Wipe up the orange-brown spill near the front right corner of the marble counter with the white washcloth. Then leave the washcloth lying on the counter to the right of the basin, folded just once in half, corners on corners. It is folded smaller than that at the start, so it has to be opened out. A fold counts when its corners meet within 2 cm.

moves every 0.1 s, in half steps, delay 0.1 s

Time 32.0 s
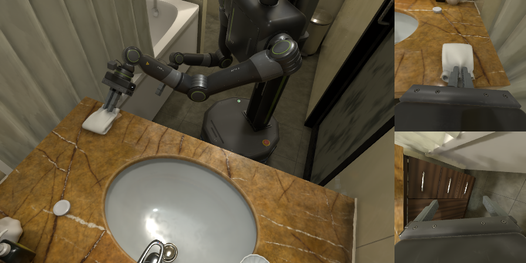C555 R454743479456557431494575566110e545728543 L422677395460559430413500550009e507681432

L491438472500500500497
L488436469
L482438456500500502500
L476444444
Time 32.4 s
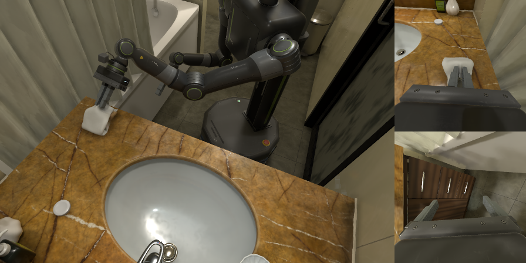C555 R454743479456557431493575566110e545728543 L418664388460558429413500550009e502670425

L472458434498502502500
L469472429
L467494427498504502500
L467510427498506502500
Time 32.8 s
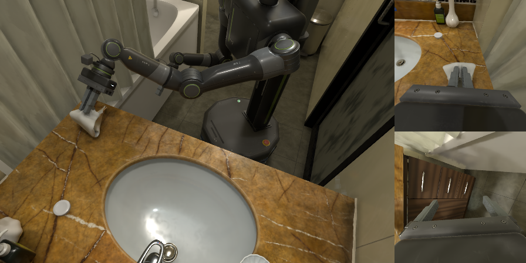C555 R454743479456557431493575566110e545728543 L411658372459557429414501551008e500658415

L470530431498508502500
L473544440497510504500
L480552455497512504500
L486554469498512502500
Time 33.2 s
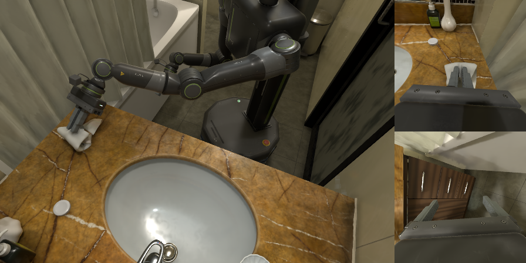C555 R454743479456557431493575566110e545728543 L405666359454556431417501556008e500654409

L492552478500512502500
L497540485500510502540
L500524492498506502540
L500508498500502502540
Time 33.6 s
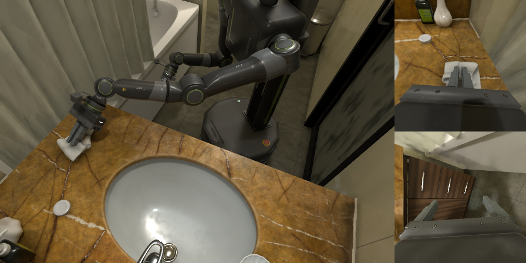C555 R454743479456557431493575566110e545728543 L403675355449554434421500561008e502658406

L502504500500502500540
L502502498500502500540
L502504498500502500540
L502500498500500500527
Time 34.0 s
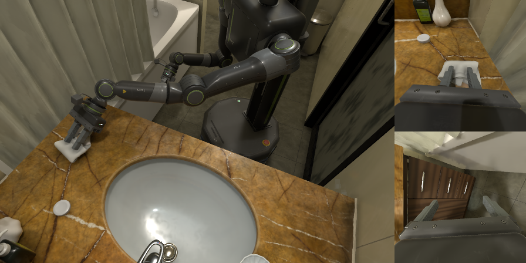C555 R454743479456557431494575566110e545728543 L402676355448554434422500562047e502658406

L504500499500500500500
L503498496500504500500
L495502485500516502500
L487502471498528502500
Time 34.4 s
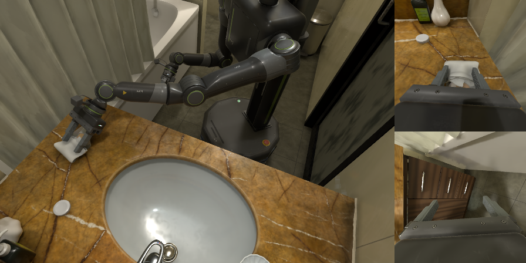C555 R454743479456557431493575566110e545728543 L401677353444554437425500566060e503658404

L487500463498532502500
L488490467497530504500
L494466480497520504500
L500446498500508502495
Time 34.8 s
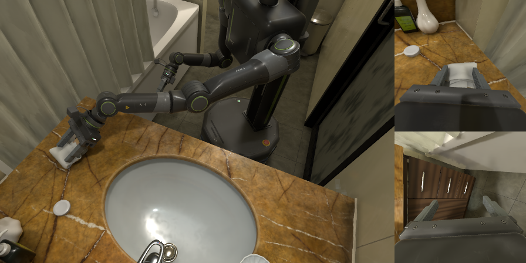C555 R454743479456557431493575566110e545728543 L398674346432552449440501580060e505656397

L510444522500498500500
L520456547502490498500
L527474570502484498500
L534488588503478496495
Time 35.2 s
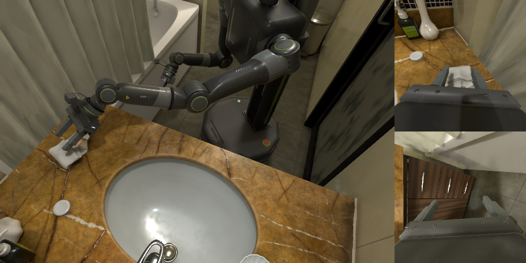C555 R454743479456557431493575566110e545728543 L401665355435553446436500577055e504660401

L536494597503476496500
L536492597502476498495
L537494595503476496500
L537494595503476496495
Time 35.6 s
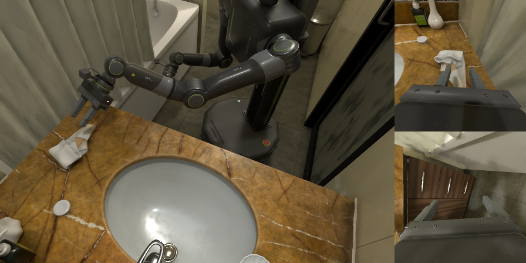C555 R454743479456557431493575566110e545728543 L409664376446556437424500565045e503668415

L535492594503478496500
L534494588503478496495
L527494570502482498500
L521496551502488500495
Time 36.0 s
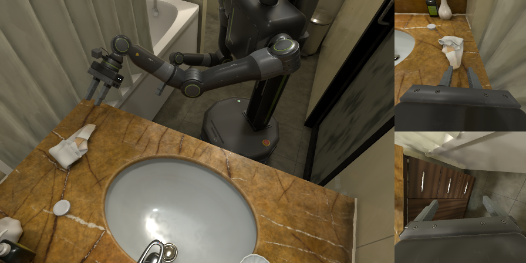C555 R454743479456557431494575566110e545728543 L415663395457558431415500553035e502668429

L512498525500492500500
L505498507500496498495
hold
L504500499500500500495
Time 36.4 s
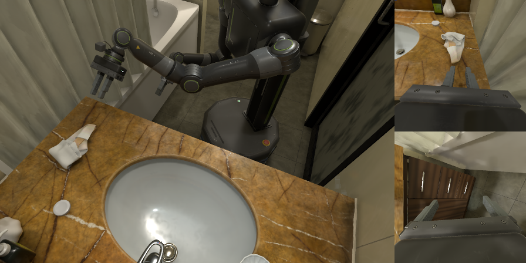C555 R454743479456557431494575566110e545728543 L416662398460558429413501549025e501667431

hold
hold
hold
hold
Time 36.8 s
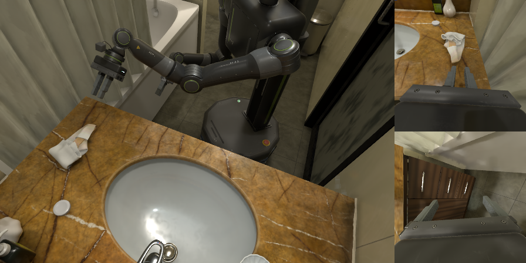C555 R454743479456557431494575566110e545728543 L417662398460558429413501549020e501668432

L503498496
L503500496
L503500496
hold
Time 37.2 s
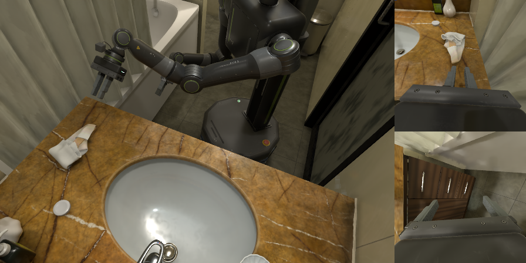C555 R454743479456557431493575566110e545728543 L417663398460558429413501550020e501668431

hold
hold
L497502473
L493508444500498500500
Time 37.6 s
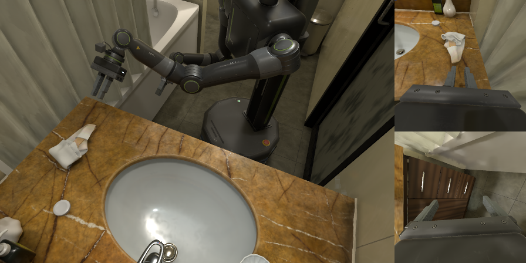C555 R454743479456557431493575566110e545728543 L416663396460558429413501550020e501668430

L489512420500496502500
L487514410500496502500
L486514404500496502500
L486514404498496502500
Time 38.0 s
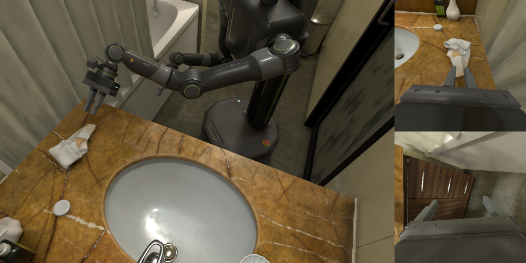C555 R454743479456557431494575566110e545728543 L412666376462558428411500546020e501663419

L487516410498496502500
L488516422500496502500
L494518448
L497520473
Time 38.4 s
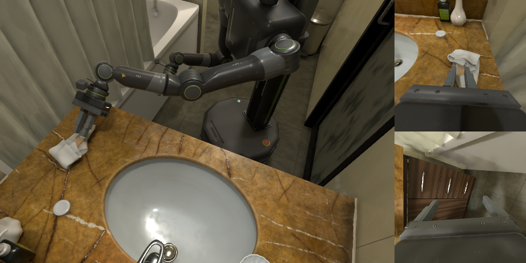C555 R454743479456557431493575566110e545728543 L409671359464557426410500544020e500656411

L500524488500500500500
L501524494
L502526498
L502524500
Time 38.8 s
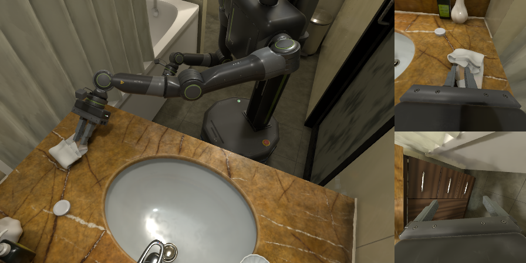C555 R454743479456557431493575566110e545728543 L409677357464557426410500544020e500656410

L504514501
L504504501500500500497
hold
L504500501500500500490
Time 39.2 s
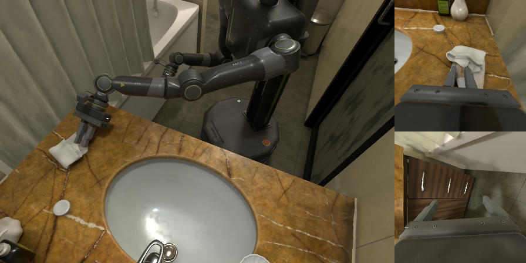C555 R454743479456557431493575566110e545728543 L409679357464557426410500544020e500656411

L506500501500500500490
L506498501500500500493
L504498499500500500495
hold
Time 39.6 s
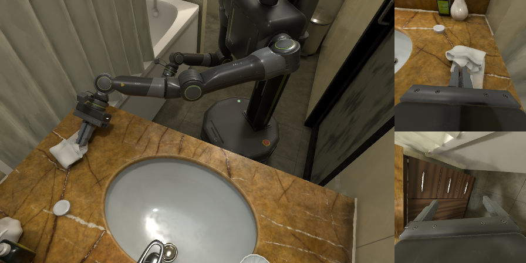C555 R454743479456557431493575566110e545728543 L409679358464557426410500544004e500656411

hold
hold
hold
hold
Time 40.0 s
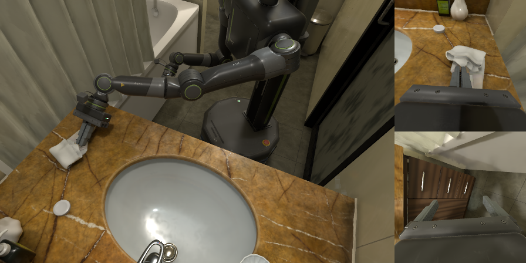C555 R454743479456557431493575566110e545728543 L409679357464557426410500544004e500656411

hold
hold
hold
hold
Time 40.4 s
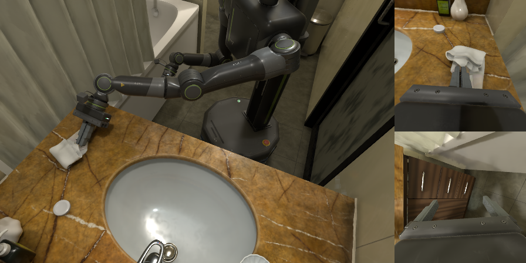C555 R454743479456557431493575566110e545728543 L409679357464557426410500544004e500656411

hold
hold
hold
hold
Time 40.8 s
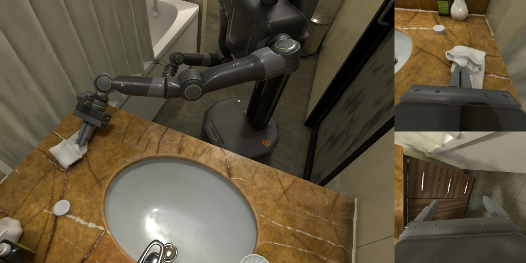C555 R454743479456557431493575566110e545728543 L409679357464557426410500544004e500656411

hold
hold
hold
hold
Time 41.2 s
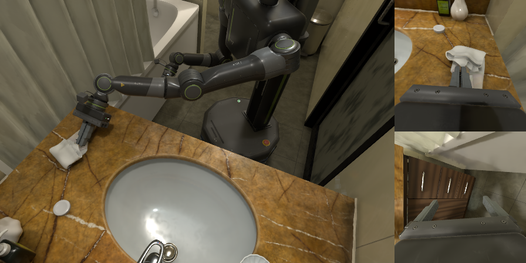C555 R454743479456557431493575566110e545728543 L409679357464557426410500544004e500656411

hold
hold
hold
hold
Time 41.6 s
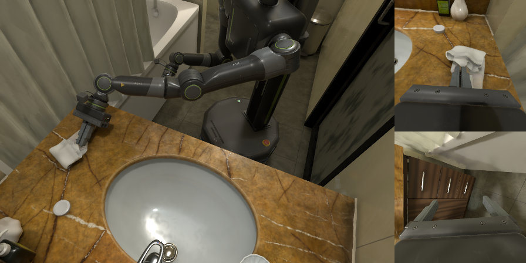C555 R454743479456557431493575566110e545728543 L409679357464557426410500544004e500656411

hold
hold
hold
hold
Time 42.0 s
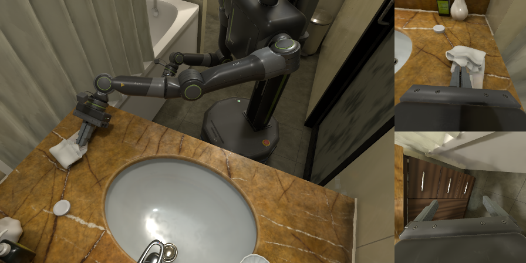C555 R454743479456557431493575566110e545728543 L409679357464557426410500544004e500656411

hold
hold
hold
hold
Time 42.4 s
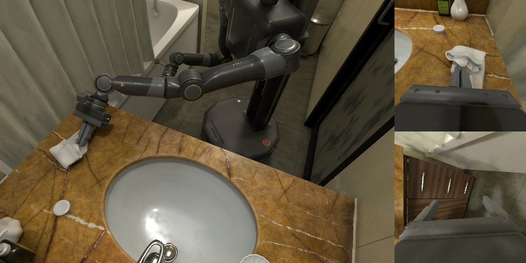C555 R454743479456557431493575566110e545728543 L409679357464557426410500544004e500656411

hold
hold
hold
hold
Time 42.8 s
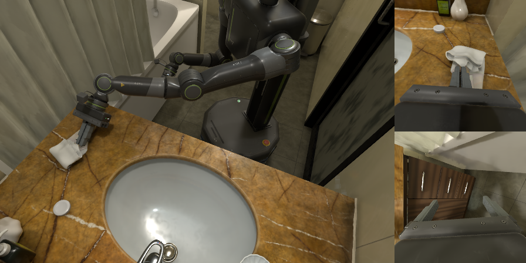C555 R454743479456557431493575566110e545728543 L409679357464557426410500544004e500656411

hold
hold
hold
hold
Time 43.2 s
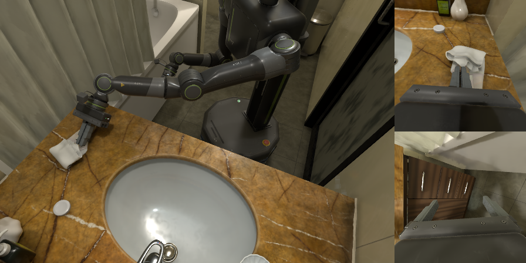C555 R454743479456557431493575566110e545728543 L409679357464557426410500544004e500656411

hold
hold
hold
hold
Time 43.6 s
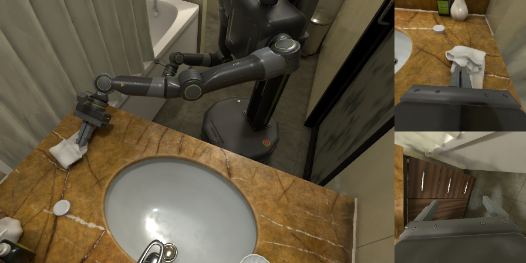C555 R454743479456557431493575566110e545728543 L409679357464557426410500544004e500656411

hold
hold
hold
hold
